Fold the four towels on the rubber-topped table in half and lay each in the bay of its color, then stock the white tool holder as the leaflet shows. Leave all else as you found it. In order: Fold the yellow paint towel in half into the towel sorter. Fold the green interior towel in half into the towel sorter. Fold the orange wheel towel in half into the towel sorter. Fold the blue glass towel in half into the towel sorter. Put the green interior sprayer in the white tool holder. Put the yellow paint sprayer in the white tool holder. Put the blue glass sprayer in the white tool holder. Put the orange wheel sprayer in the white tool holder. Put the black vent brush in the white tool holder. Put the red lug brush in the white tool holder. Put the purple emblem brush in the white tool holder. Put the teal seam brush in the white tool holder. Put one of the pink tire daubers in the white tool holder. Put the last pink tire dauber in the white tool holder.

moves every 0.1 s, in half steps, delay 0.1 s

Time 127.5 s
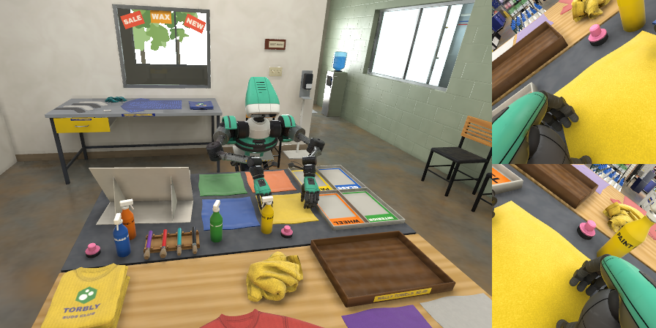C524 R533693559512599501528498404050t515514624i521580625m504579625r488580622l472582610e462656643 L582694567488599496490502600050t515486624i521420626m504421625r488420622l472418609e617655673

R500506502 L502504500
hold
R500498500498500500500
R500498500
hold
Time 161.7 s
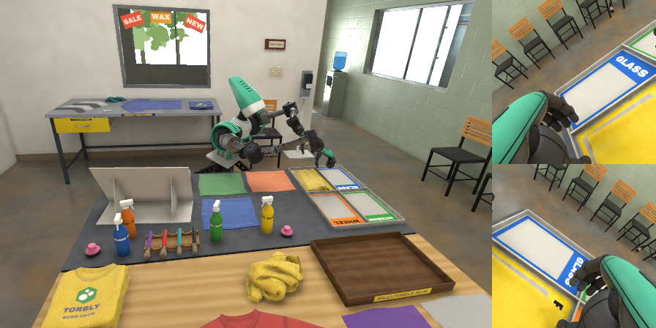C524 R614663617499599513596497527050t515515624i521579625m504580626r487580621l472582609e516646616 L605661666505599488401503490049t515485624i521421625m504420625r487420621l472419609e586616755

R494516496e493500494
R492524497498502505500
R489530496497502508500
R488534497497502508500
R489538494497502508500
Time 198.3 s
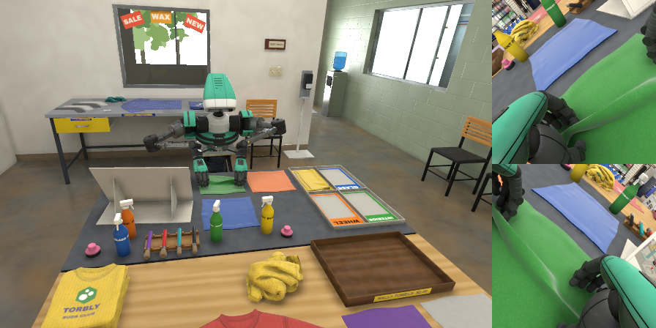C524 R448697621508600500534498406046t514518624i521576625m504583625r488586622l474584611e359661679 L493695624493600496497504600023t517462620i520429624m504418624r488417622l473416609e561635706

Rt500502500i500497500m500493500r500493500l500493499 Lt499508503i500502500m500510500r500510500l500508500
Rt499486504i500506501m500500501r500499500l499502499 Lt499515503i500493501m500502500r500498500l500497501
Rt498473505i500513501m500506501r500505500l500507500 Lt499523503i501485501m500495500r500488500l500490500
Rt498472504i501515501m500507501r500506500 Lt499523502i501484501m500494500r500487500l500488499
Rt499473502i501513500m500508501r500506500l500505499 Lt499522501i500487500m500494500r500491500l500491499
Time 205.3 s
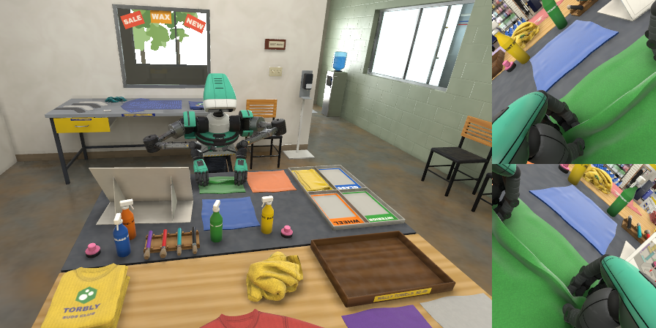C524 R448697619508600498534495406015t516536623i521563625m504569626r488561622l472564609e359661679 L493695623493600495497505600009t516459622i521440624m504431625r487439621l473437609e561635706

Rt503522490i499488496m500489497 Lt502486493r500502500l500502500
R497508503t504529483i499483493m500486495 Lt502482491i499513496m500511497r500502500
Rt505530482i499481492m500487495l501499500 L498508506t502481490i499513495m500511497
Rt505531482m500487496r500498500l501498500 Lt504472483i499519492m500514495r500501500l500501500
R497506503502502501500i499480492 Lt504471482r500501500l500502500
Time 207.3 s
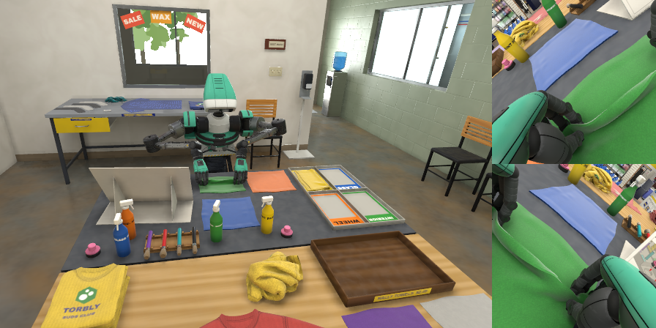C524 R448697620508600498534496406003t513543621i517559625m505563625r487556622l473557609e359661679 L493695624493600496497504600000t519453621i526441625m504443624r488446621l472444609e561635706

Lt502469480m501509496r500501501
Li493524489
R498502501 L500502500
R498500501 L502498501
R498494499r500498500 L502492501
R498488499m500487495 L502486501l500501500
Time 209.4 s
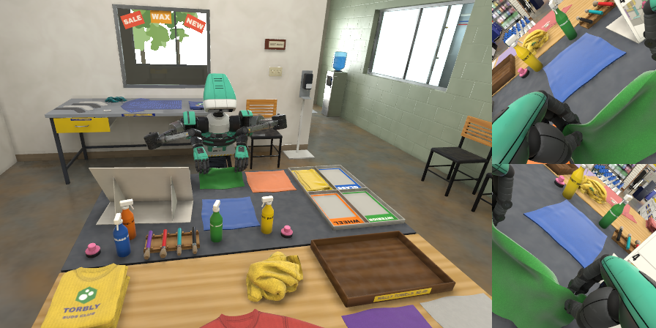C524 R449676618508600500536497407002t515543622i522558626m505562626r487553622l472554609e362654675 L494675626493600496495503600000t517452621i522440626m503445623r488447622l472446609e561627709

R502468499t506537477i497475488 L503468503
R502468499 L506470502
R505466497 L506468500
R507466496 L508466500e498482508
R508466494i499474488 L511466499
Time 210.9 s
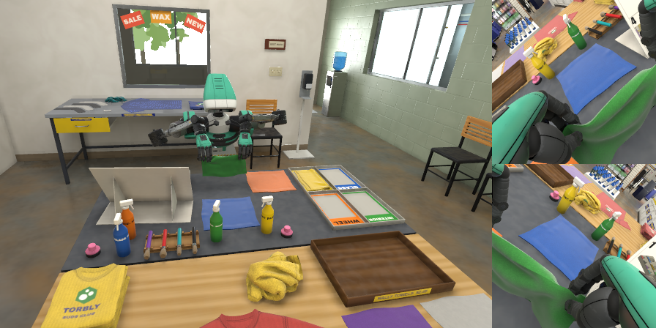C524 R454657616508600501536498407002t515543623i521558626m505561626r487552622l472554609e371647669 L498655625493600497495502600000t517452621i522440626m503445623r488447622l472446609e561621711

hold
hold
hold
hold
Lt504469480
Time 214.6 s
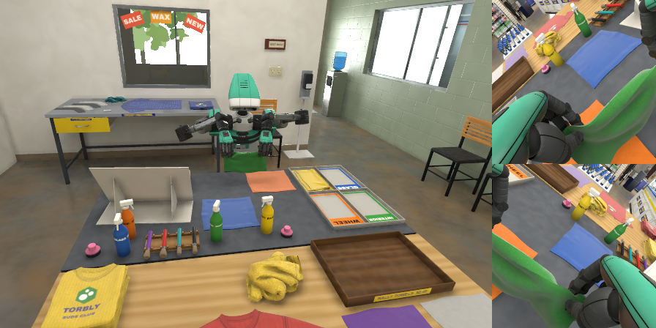C524 R485657635508600500525498403002t514543622i521558626m505561626r487552622l472554609e409647697 L530655639493600498506502600000t519452621i525440626m504445624r488447622l472446609e602621718

Rt507537477 B488562481
B489564480
B489565480
Rr500499500 B488565480
B488565480
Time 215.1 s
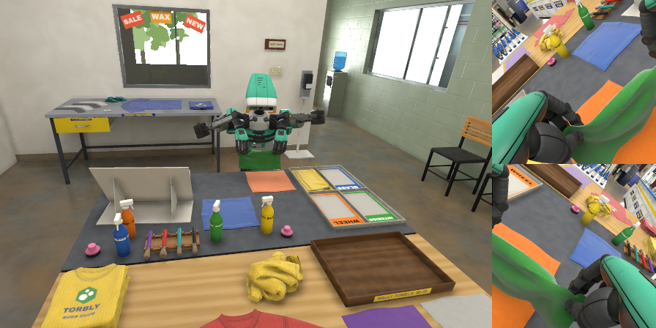C524 R507657646508600499518498402002t514543622i521558626m505561626r487552622l472554609e436647713 L553655647493600498513503599000t519452621i525440626m504445624r488447622l472446609e630621720

B488565480
B488565480
B489564481
B489563481
B489561481
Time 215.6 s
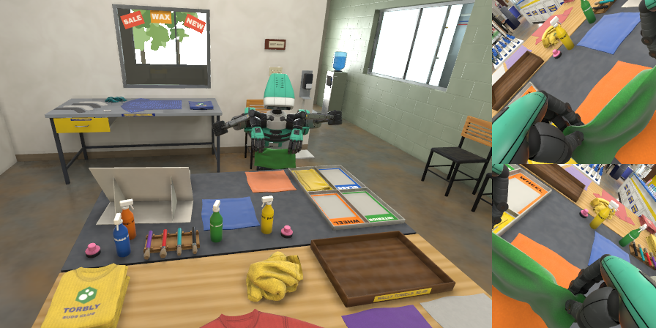C524 R531657655508600499510498401002t514543622i521558626m505561626r487552622l472554609e465647728 L577655653493600499521503598000t519452621i525440626m504445624r488447622l472446609e659621720

B489559481
Lm501509496 B490557482
B490555483
B490552485
B491549486
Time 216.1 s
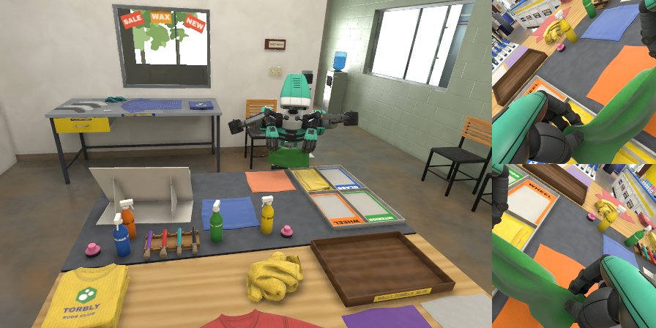C524 R553657662507600498504498400002t514543622i521558626m505561626r487552622l472554609e492647739 L598655657493600499527503596000t519452621i525440626m504445624r488447622l472446609e685621718

B492545486
B492542487
B493538488
B494534489
B494529491
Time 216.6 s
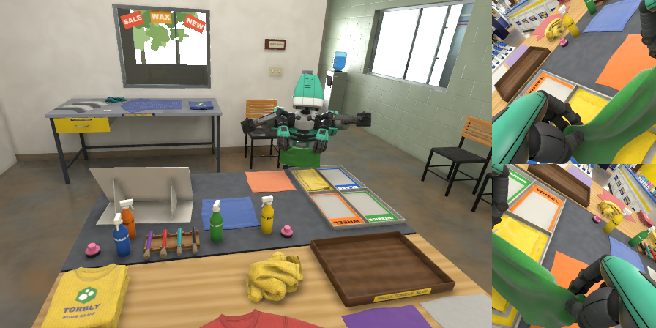C524 R570657666507600498499498400002t514543622i521558626m505561626r487552622l472554609e513647747 L615655659493600500532503595000t519452621i525440626m504445624r488447622l472446609e705621716

B495525493
B496520494
B497515495
B498511497
B499506498
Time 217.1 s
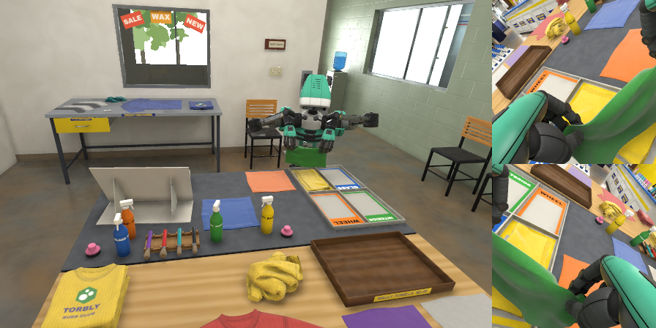C524 R579657668507600498496498400002t514543622i521558626m505561626r487552622l472554609e524647750 L624655659493600500535503594000t519452621i525440626m504445624r488447622l472446609e715621714

B500503498
B499505496
B498510491
B498516486
B497522482
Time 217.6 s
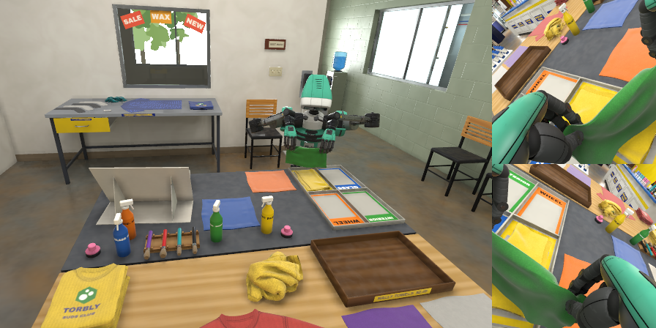C524 R580657669507600498494498400002t514543622i521558626m505561626r487552622l472554609e527647752 L624656659493600500536502593000t519452621i525440626m504445624r488447622l472446609e717621713

B496528477
B496533472
B496538468
B495542464
B495547460
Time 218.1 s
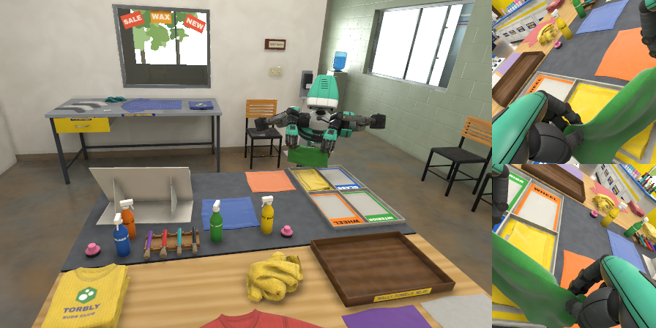C524 R584657674507600497485498401002t513543622i521558626m505561626r487552622l472554609e538647761 L627655660493600501545502589000t519452621i525440626m504445624r488447622l472446609e724621705

Rl500499500 B494551457
B494555454
B494558451
B494561449
B493563447
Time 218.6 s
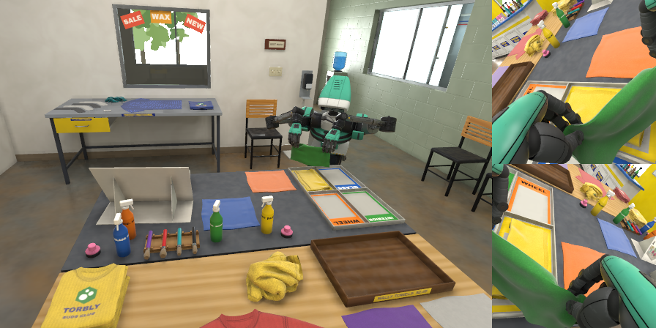C524 R590657682506600496469498405002t513543622i521558626m505561626r487552622l472553609e560647775 L631655661493600502559503581000t519452621i525440626m504446624r488447622l472446609e734621689

B493564446
B493565445
B494566445
B494566444
B493565445
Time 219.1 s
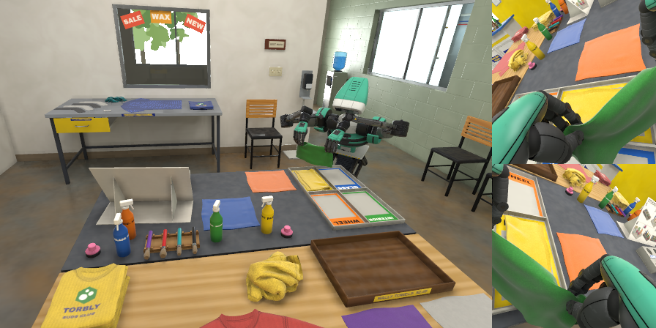C524 R600657690505600494450498413002t512543622i520558626m505561627r487552622l472553609e589647788 L635655662494600503574503567000t519452621i525440626m504446623r488447622l472446609e742621667

Lt502469480 B493564446
B494563447
B494561449
B494558452
B494554454
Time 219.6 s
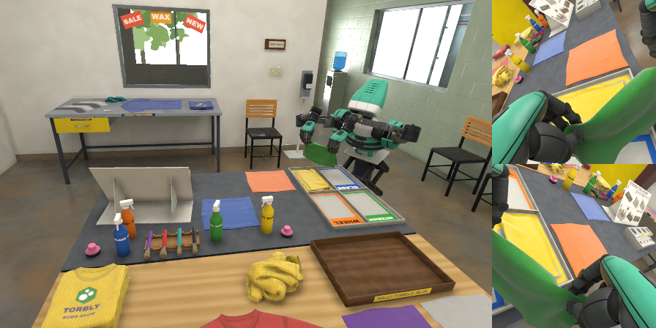C524 R611657696504600493434498425001t512543622i520557626m505561627r487552622l472553609e620647794 L640655660494600505586503551000t520452621i525439626m504446623r488447622l472446609e745621645

B494551457
B494547460
Rt509537478 B495543464
B496538468
B496533472
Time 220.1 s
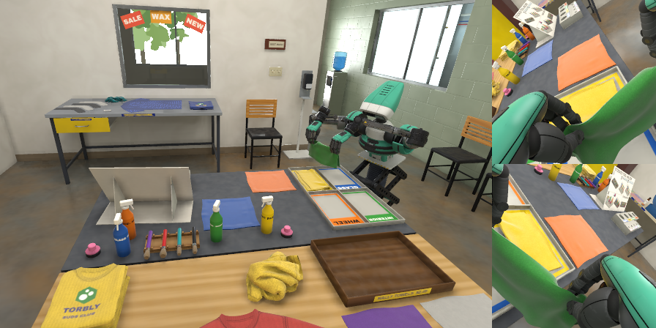C524 R621657698503600493423498437001t512543622i520557626m505561627r487553622l472553609e645647794 L644655659495600505593503536000t520452621i525439626m504446623r488447622l472446609e745621627

Rm499484492 B496527477
Lr500501500 B497521482
B498516486
B499511491
hold
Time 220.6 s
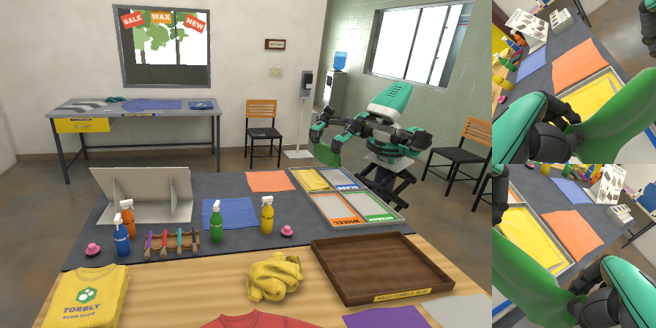C524 R625657699502600493418498443001t511543622i520557626m503562627r487553622l472553609e657647793 L645655658496600506596503529000t520451621i525439626m504446623r488448622l472446609e744621618

B500504499
B499510497
B500518494
B500525492
B500533490
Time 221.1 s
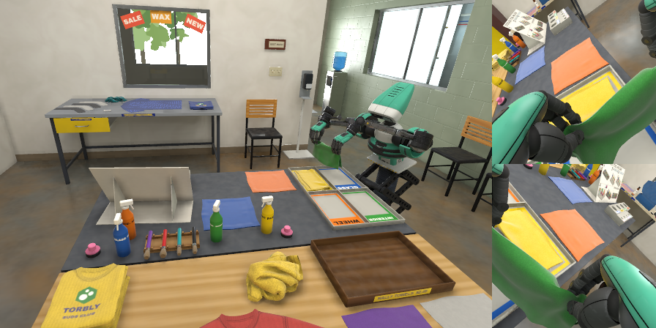C524 R627657698503600492417498445001t511543622i520557626m503562627r487553622l472553609e661647790 L646655657496600506596502527000t520451621i525439626m504446623r488448622l472446609e744621614

B500540488
B501546485
B501552483
B501557482
B501561481
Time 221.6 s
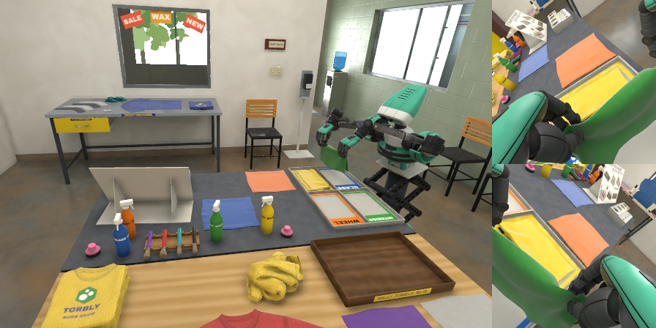C524 R635657684502600492414498449001t511543622i520557626m503562627r487553622l472553609e673647775 L652655642496600506597502522000t520451621i525439626m504446623r488448622l472446609e748621595

B501564479
B501567478
B501569478
B501570478
B501569479
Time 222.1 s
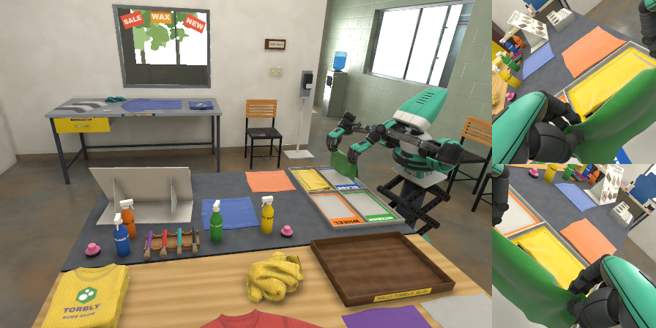C524 R646657663501600492410498456001t511543622i520557626m503562627r487553622l472553609e691647750 L659655620497600506599503515000t520451621i525439626m504446623r488448622l472446609e751621566

B502568479
B502566479
B501563480
B500559481
B501555483
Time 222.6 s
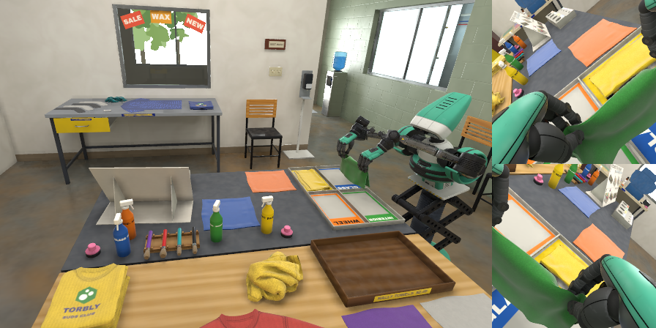C524 R655657640501600492407498463001t511543622i520557626m503562627r487553622l472553609e707647724 L665656596497600507600502507000t520451621i525439626m504447623r488448622l472446609e752621535

B501549484
B500543486
R499500506500500500500 B500536489
B501529491
B500522493
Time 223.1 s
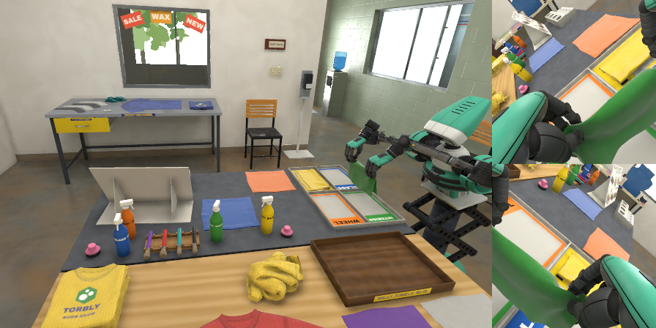C524 R660657624500600493405498468001t510543622i520557626m503562627r487553623l472553609e717647705 L668656579497600507600502501000t520451621i525439626m504447623r488448622l472446609e752621513

B500514495
hold
hold
hold
hold
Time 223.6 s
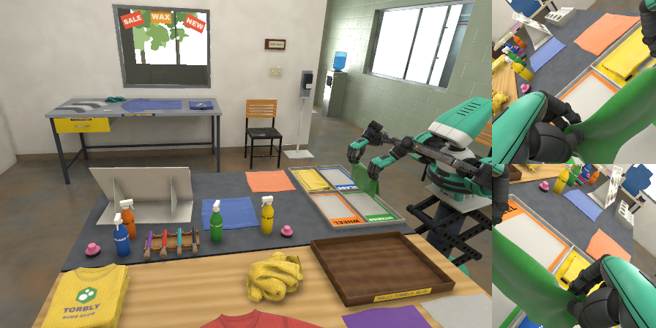C524 R662657620500600492405498469001t510543622i520557626m503562627r487553623l472553609e719647700 L668656575498600507600502500000t520451621i525439626m504447623r488448622l472446609e751621508

hold
hold
hold
R500500502
hold
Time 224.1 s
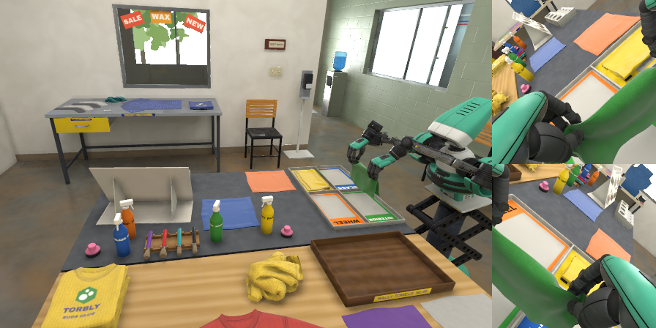C524 R662657620500600492405498469001t510543622i520557626m503562627r487553623l472553609e719647700 L668655575498600507600502500000t520451621i525439626m504447623r488448622l472446609e751621508

hold
hold
hold
R505500497500500500500 L505500497
R508500491 L510500492
R513500484 L516500483
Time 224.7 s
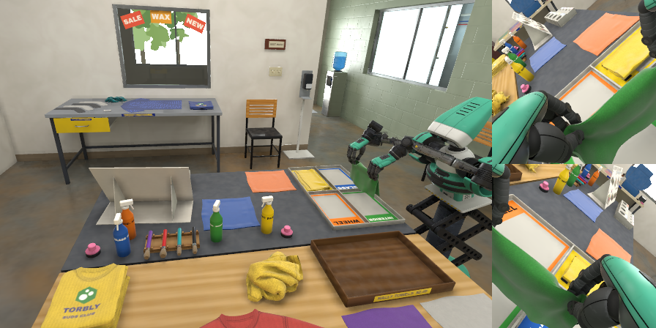C524 R662657619500600492405498469001t510543622i520557626m503562627r487553623l472553609e719647700 L669656575498600507600502500000t520451621i525439626m504447623r488448622l472446609e751621508

R519502479 L521502476
R526504475500498500500 L527504471500498500500
R529506469 L531504468
R531506468 L536504465500498500500
R534508466502500502500 L537506461
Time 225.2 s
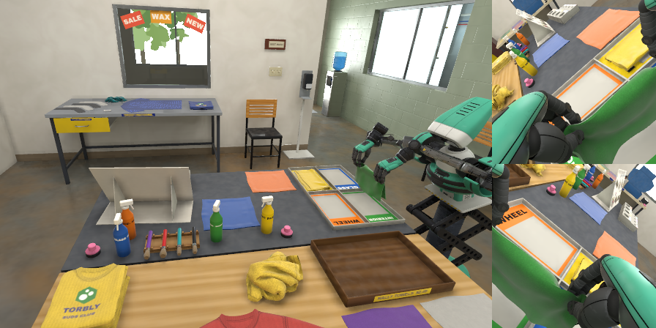C524 R668658612500600492405498468001t510543622i520557626m503562627r487553623l472553609e718647697 L675657568497600507600503501000t520451621i525439626m504447623r488448622l472446609e757622502

R536508463 L537508459500498500500
R534508464500498500500 L537508461e543508472
R532510466 L536508463
R531510470 L534510466
R528510473 L531512470498498500500
